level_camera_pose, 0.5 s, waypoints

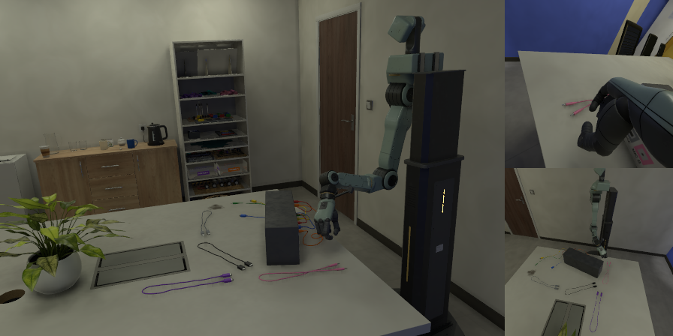R 307 726 1498, 21 97 -15, -60 0 -80, 14, tips 22 33 128, 23 80 130, 8 52 89, -13 48 79. Base. Camera 1574, -1 26 97, 100 5 0
R577682625521597485440500420014t500500500i500500500m500500500r500500500 B500500500

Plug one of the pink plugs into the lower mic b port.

R567695603524597496485499401014
